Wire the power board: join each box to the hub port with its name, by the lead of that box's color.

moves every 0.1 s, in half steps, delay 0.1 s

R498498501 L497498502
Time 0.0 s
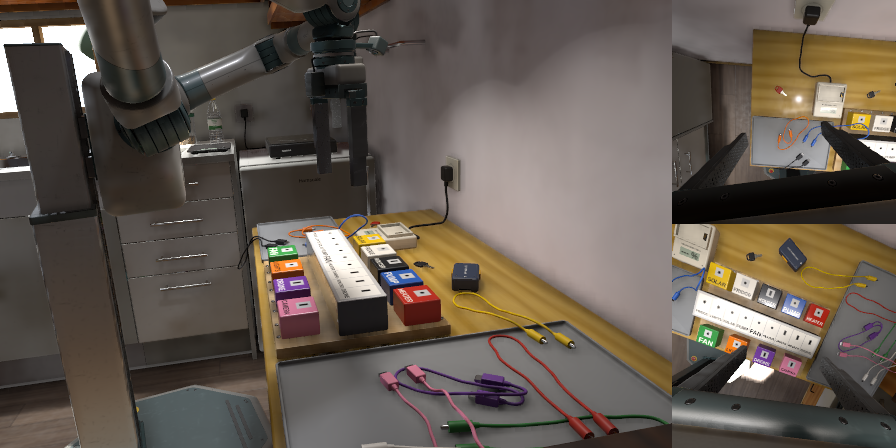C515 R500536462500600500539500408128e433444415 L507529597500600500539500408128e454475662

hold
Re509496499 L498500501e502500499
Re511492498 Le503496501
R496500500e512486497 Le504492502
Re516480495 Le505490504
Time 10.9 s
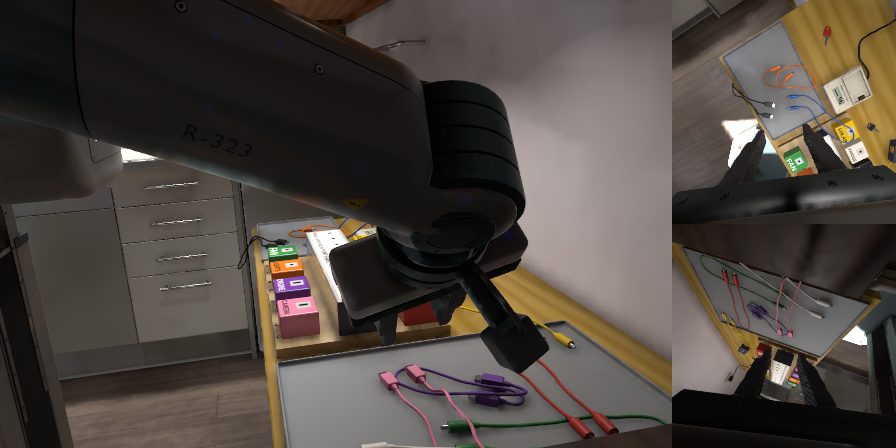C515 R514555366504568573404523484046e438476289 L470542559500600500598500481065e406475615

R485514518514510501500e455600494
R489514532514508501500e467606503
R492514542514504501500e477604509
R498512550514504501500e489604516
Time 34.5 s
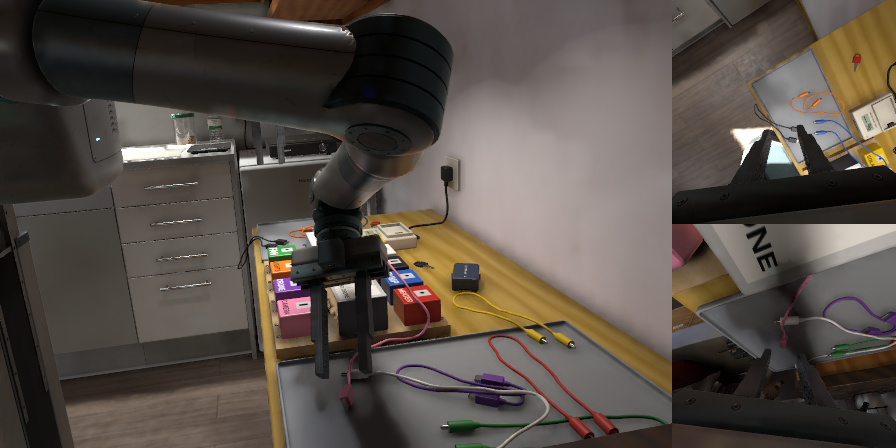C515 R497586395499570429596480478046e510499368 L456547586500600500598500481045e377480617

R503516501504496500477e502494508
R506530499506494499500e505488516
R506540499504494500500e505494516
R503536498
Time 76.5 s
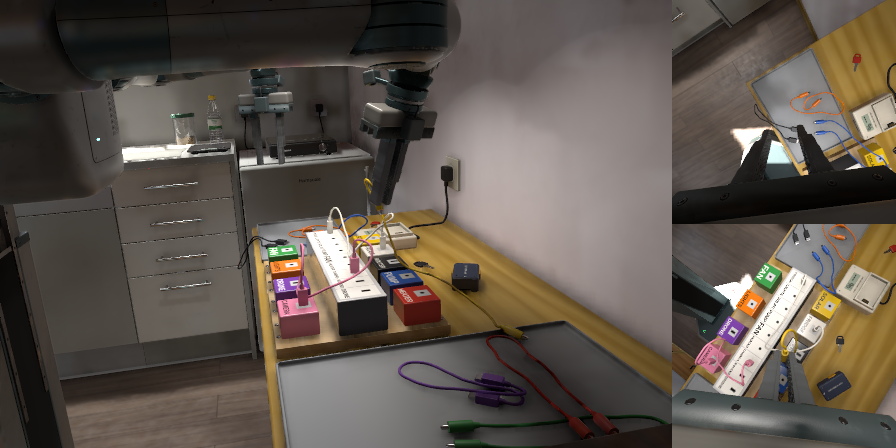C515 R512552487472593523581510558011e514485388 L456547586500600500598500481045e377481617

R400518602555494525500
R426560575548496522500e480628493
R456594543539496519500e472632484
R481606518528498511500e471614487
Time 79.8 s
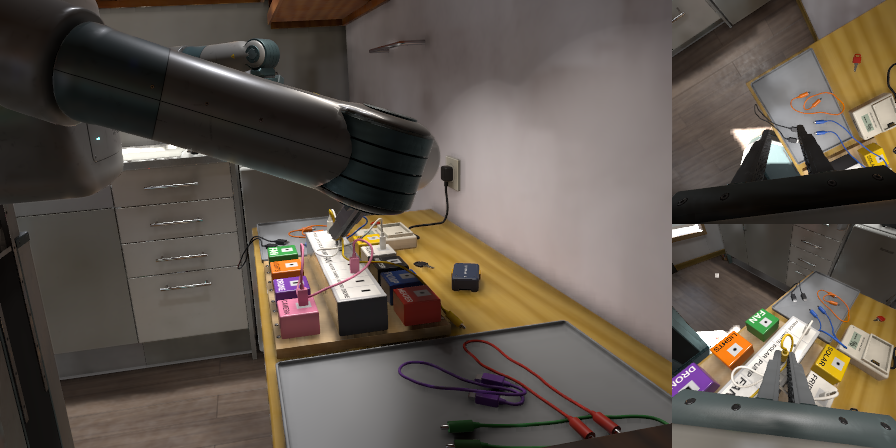C515 R496572504455571554577500564011e508517385 L456547586499600500598501481045e377480617

R498516497e499506505
R496514498e499504505
Re500500504
hold
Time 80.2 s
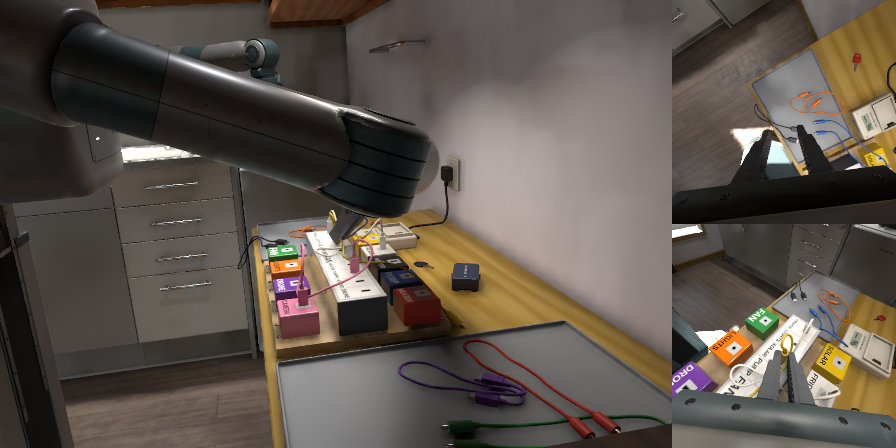C515 R496574504455571555577499564011e507518385 L456547586500600500598500481045e377480617

hold
hold
R496514498
R498518497
hold
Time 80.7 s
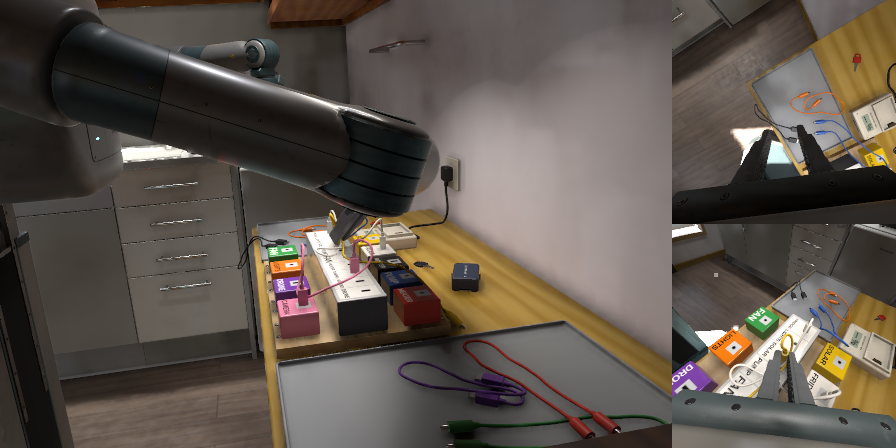C515 R496574504455571555577499564011e507518385 L456547586499600500598501481045e377480617

hold
hold
R499506498
R498498497
hold
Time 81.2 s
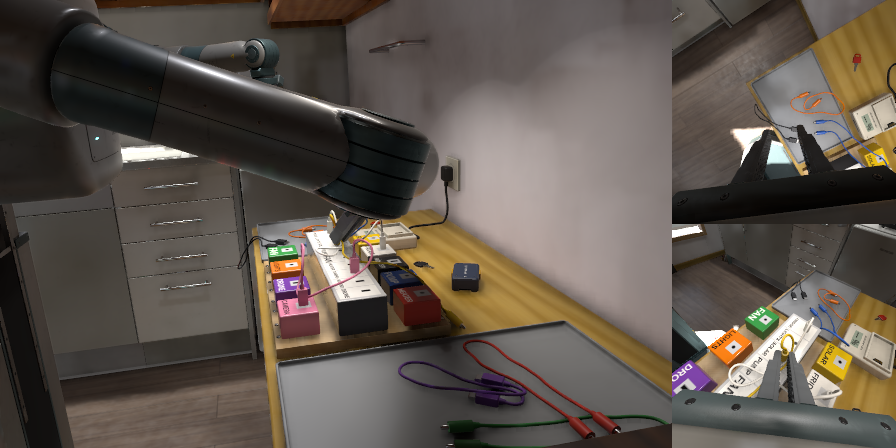C515 R496574504455571555577499564011e507519385 L456547586500600500598500481045e377480617

hold
hold
hold
hold
R498496497500500500514
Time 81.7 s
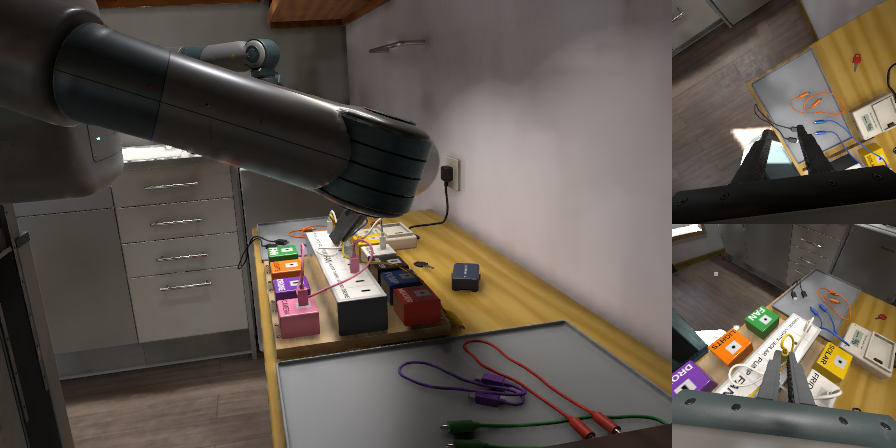C515 R496574504455571554577500564011e507518385 L456547586499600500598501481045e377480617

hold
hold
R497498499
hold
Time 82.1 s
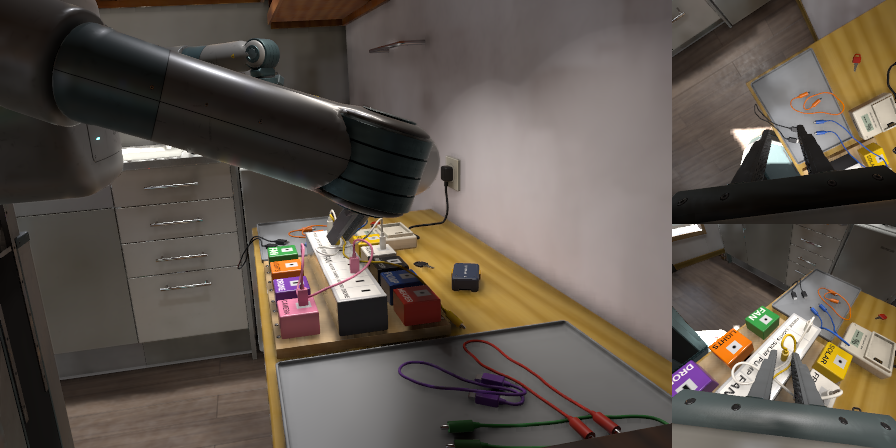C515 R496574504455571554577500564025e507518385 L456547586500600500598500481045e377480617

hold
hold
R508478486
R520456474
R528428465497500499500
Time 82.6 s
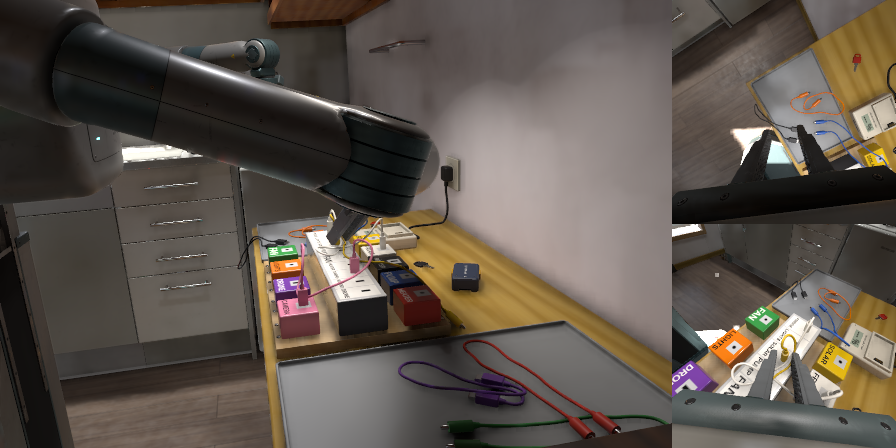C515 R496574504455571554577500564025e507518384 L456547586499600500598501481045e377480617

R529410462493500500500e518438483
R524392467483502499500e525410499
R523386468473502498500e529388518
R536406451457504495500
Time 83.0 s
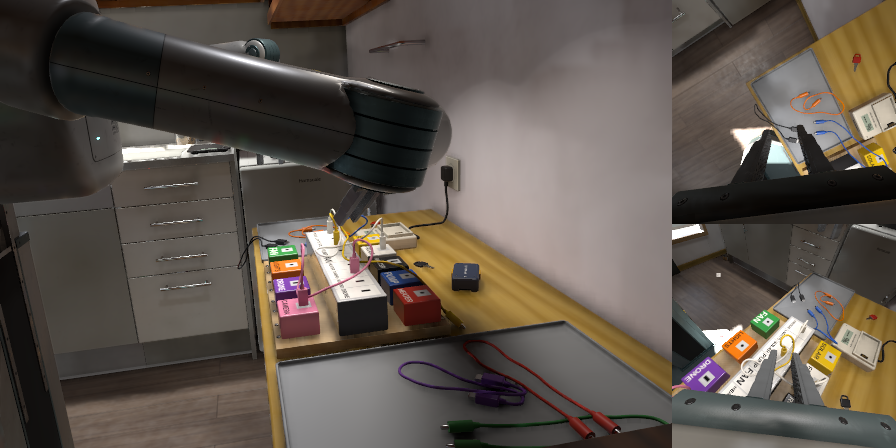C515 R501561498456573552577502564025e510509381 L456547586499600500598501481045e377480617

R557434424445504493500
R579464399437506491500
R591482383434508491500e509408539
R595492378433508489500e507418543
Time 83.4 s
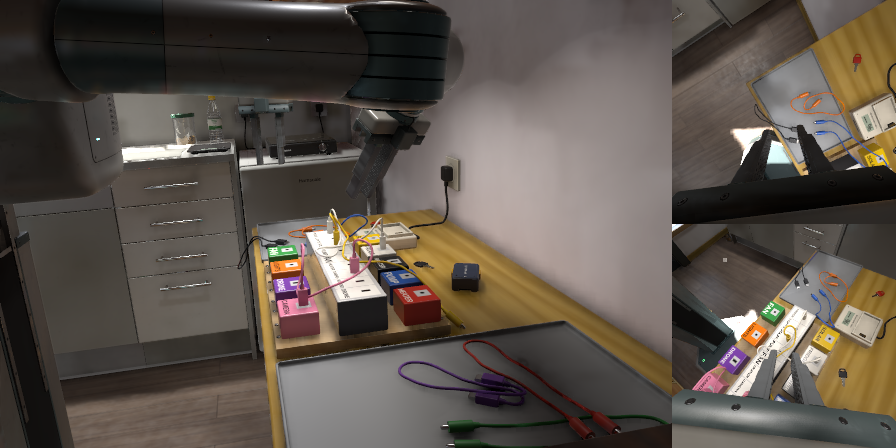C515 R509549489459586532579516559025e514490385 L456547586500600500598500481045e377481617

R596496375432508487500e502426550
R596498375432508484500e501440556
R597500377431508483500e498452562
R597506377432510480500e497466565
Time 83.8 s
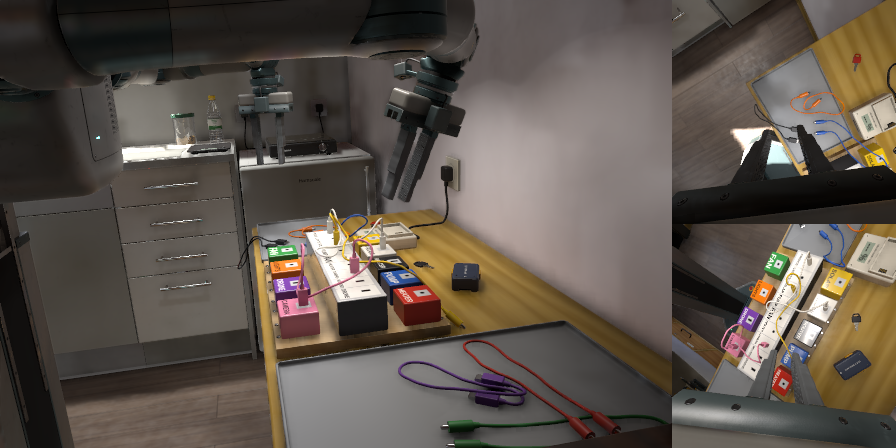C515 R525548469466594500583530547025e514478391 L456547586499600500598501481045e377480617

R591516383434508479506e496484572
R576546401437508480500e493514579
R557578424442506481507e493544593
R534608452449504481500e489570598
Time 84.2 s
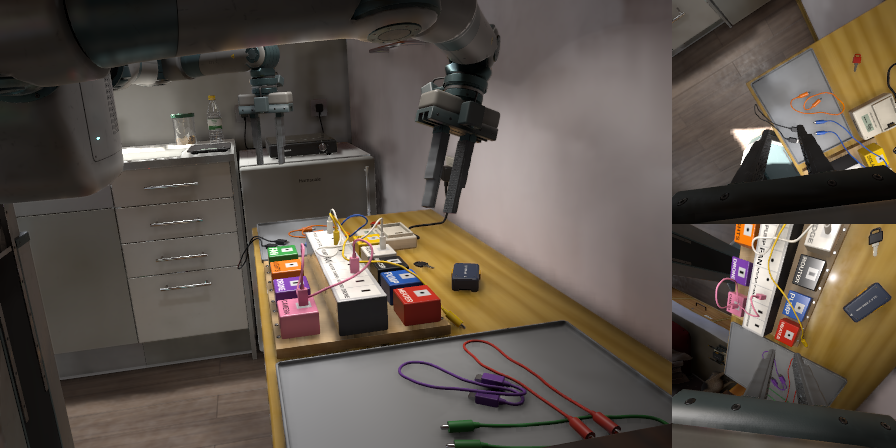C515 R540551451474591468588536530031e514474401 L456547586500600500598501481045e377480617

R517626474457504483506e482590595
R506634490465502484500e476602596
R500634496468502486503e465608598
R496618498474500488500e463600590
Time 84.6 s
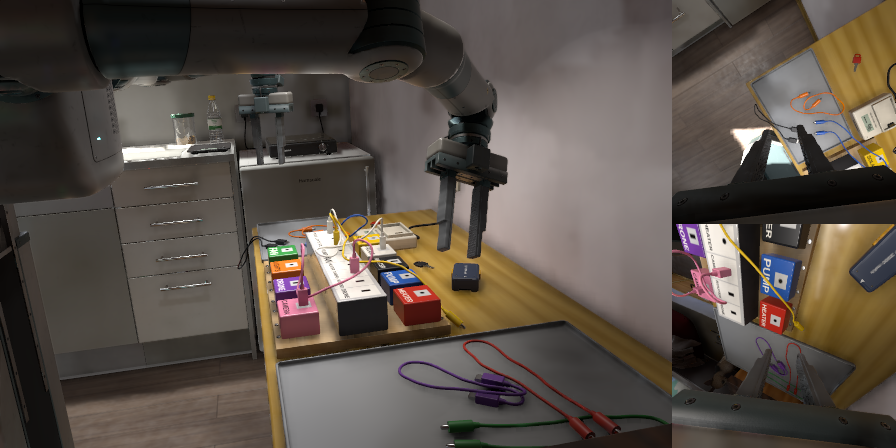C515 R544569446480582446592534518043e512486415 L456547586500600500598500481045e377480617

R496594498479500489500
R496558498
hold
R498510497
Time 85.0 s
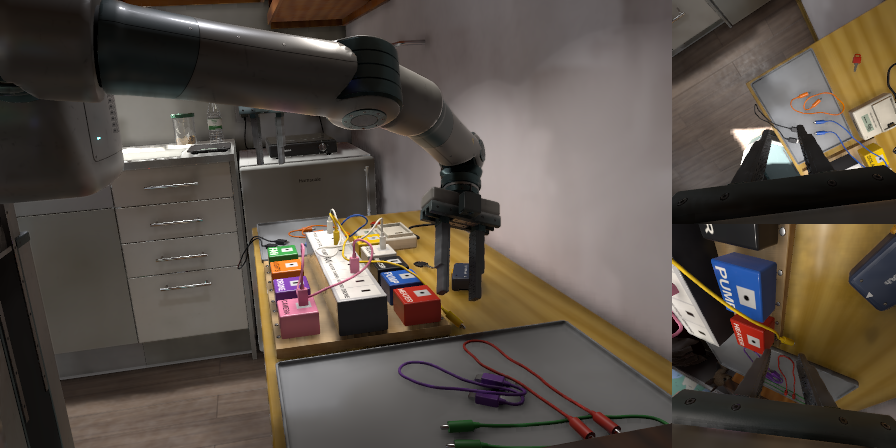C515 R544585446484575436594531513046e507500427 L456547586500600500598501481045e377480617

hold
R496502498500500500500
hold
hold
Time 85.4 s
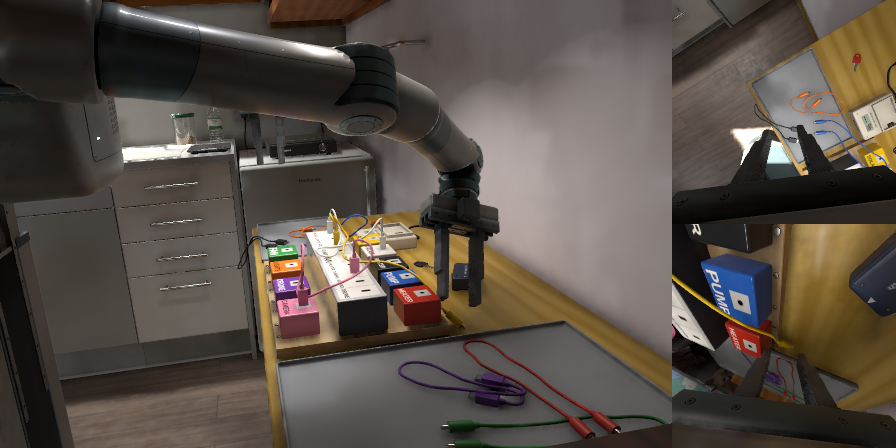C515 R544587445485575436594530513046e506501428 L456547586499600500598501481045e377480617

hold
R497498499506486506496
R498498501509472511491
R502496503515456517500
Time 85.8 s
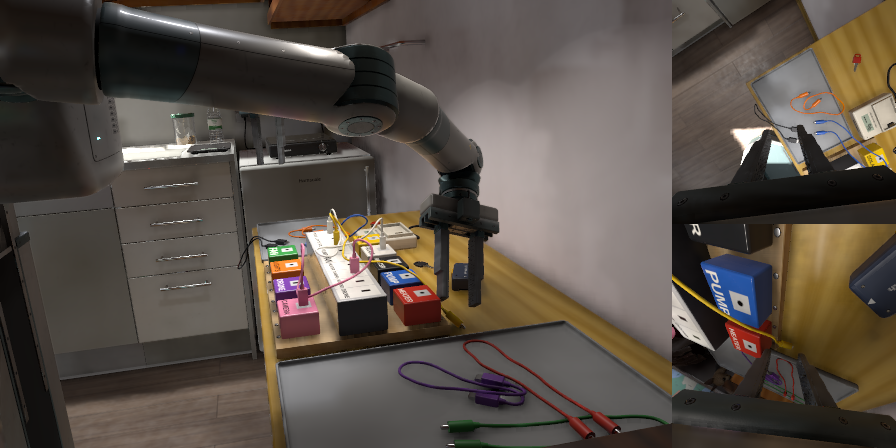C515 R544587446486575436593532517037e507500426 L456547586499600500598501481045e377480617

R503494505518444522494
R501492506517438525500e517468466
R500494507515434526496e513466464
R495498508513432525500
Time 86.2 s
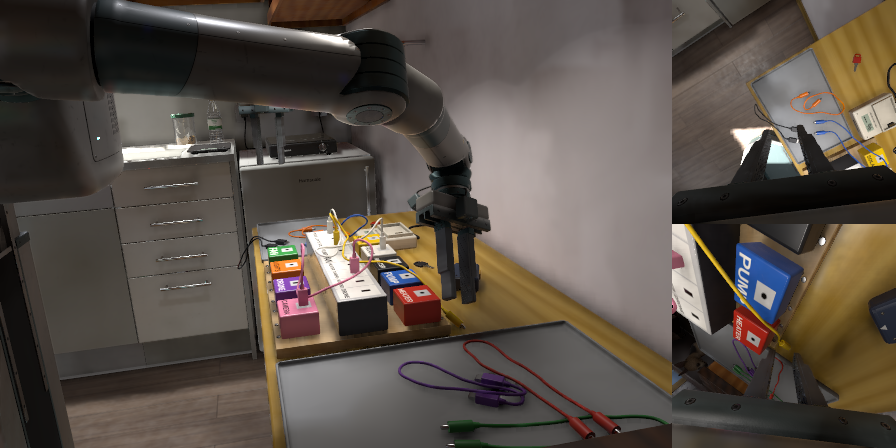C515 R545586447494579439582539542031e509496421 L456547586499600500598501481045e377480617

R490498506512430523496
R487500505509430523500
R486502504507434519500e508474467
R491514493505450516500
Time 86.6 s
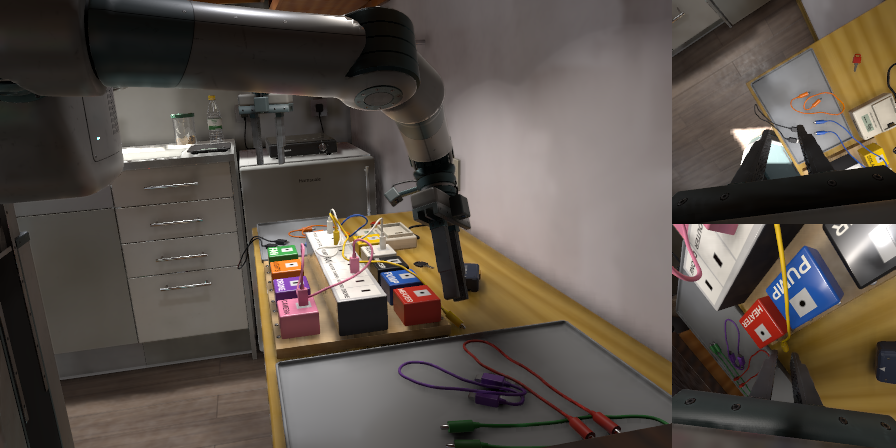C515 R544586448506583444554544572023e511491415 L456547586499600500598501481045e377480617

R496526486503468510500
R498524485
R499514491501494502500
R499504494
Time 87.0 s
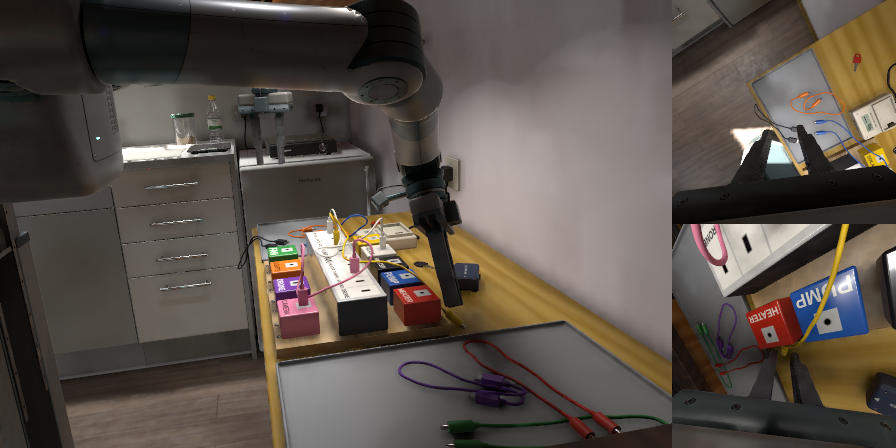C515 R543590447513585448533546583023e512490411 L456547586500600500598501481045e377480617

hold
hold
hold
R499510491
R501518486500498500500
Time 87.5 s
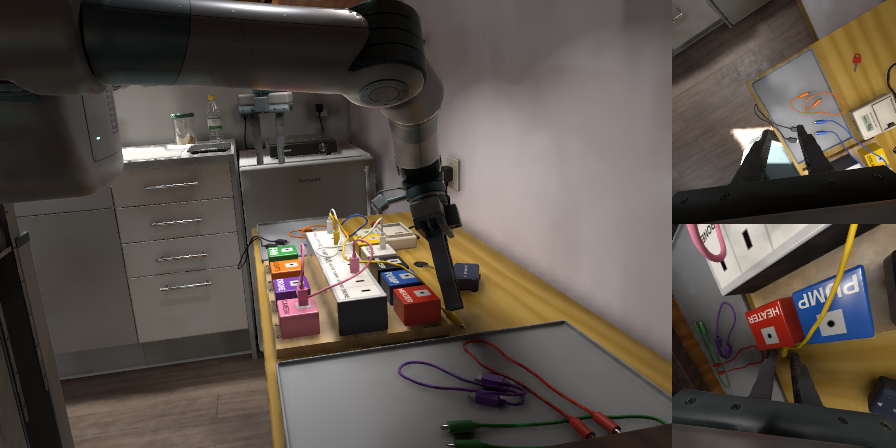C515 R543590447513585448532546583023e512491411 L456547586499600500598501481045e377480617

R501518486
hold
hold
hold
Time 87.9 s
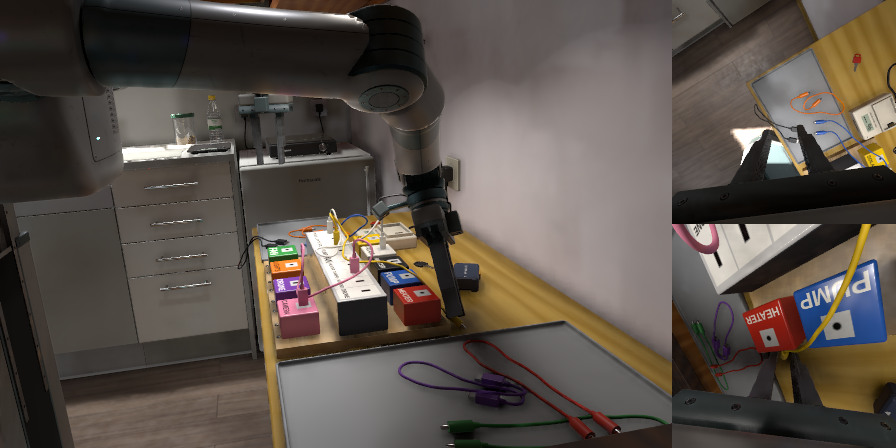C515 R543593445513584448532546583023e512492410 L456547586499600500598501481045e377480617

R499498498502500499477
hold
hold
R499498498500500500500
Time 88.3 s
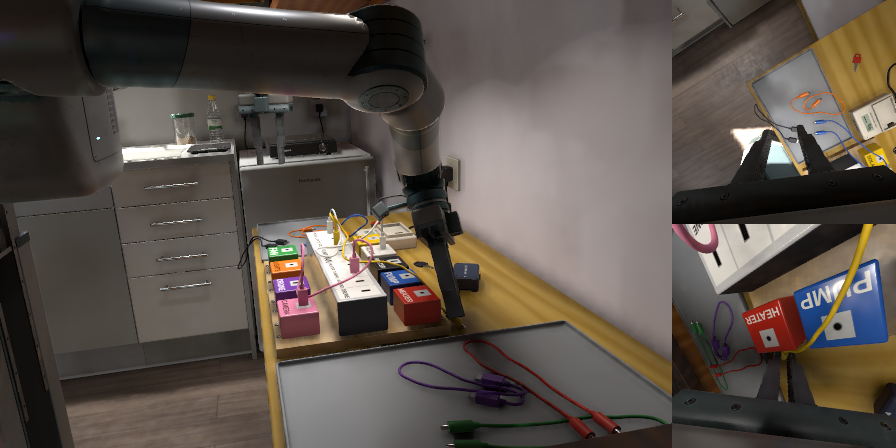C515 R543593445514585449532545583011e512492409 L456547586500600500598500481045e377480617

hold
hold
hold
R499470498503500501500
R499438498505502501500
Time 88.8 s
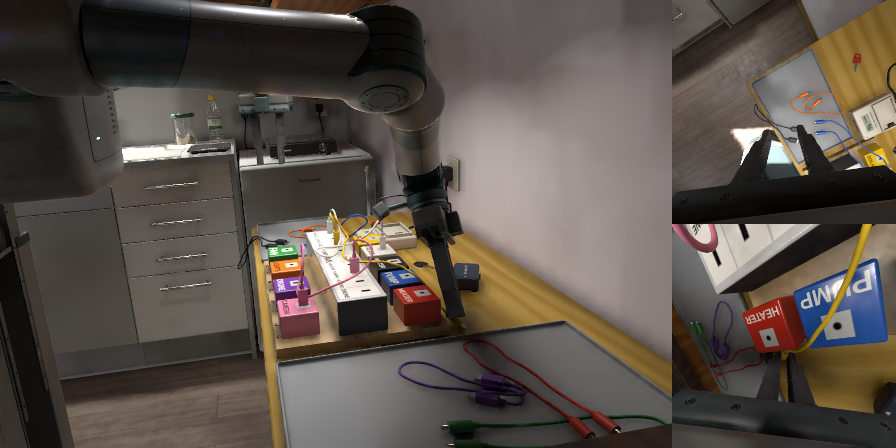C515 R543593445514585448532546583011e512492409 L456547586499600500598501481045e377480617

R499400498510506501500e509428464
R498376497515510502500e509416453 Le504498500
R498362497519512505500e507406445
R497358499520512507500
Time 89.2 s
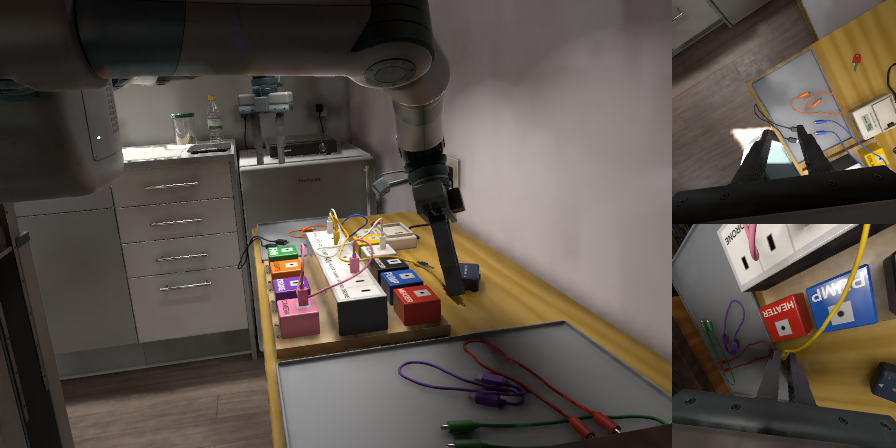C515 R544581445512587452533542585013e514483404 L456547586499600500598501481045e377480617

R493358509523512507500
R488364526526514508500
R476390561531518512500
R465422598534522514500e497478514
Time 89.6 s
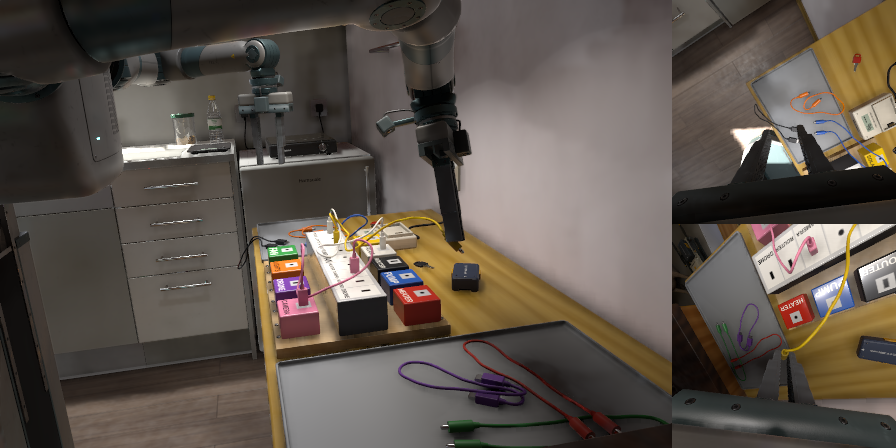C515 R543558446507593463538532587011e514469394 L456547586499600500598501481045e377480617

R458458628537524515500e499504538
R452480643537526515500e500518551
R451492648538526517500e501530556
R449496649538526517500e500536558
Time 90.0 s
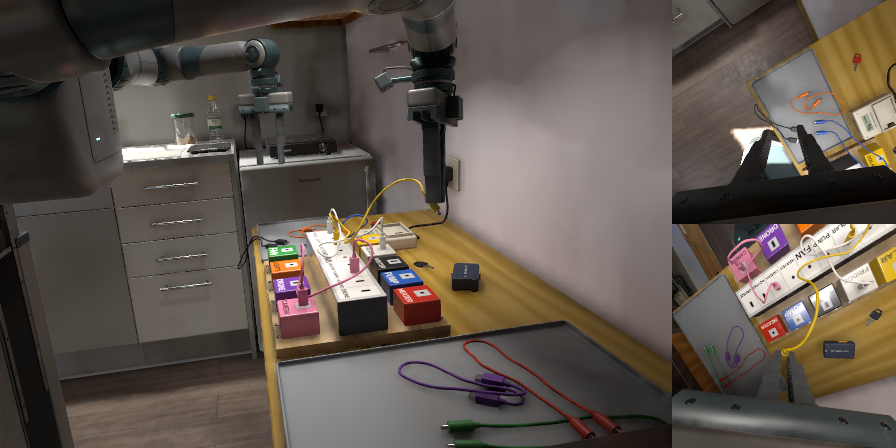C515 R537549464495598481547519586011e513467397 L456547586500600500598501481045e377480617

R449498649537524520500e497542558
R448498647537524520500e497548558
R451498648537524522500e494548560
R449498649535526523500e490548562
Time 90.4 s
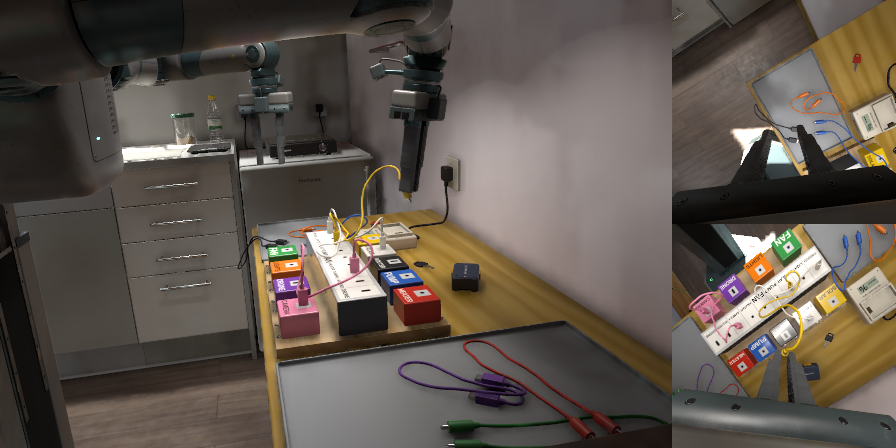C515 R529548489484599502557508582011e513473406 L456547586499600500598501481045e377480617

R449500649535526523500
R452508645533524524500
R457536626533522524500
R466570602532522525500e484600535
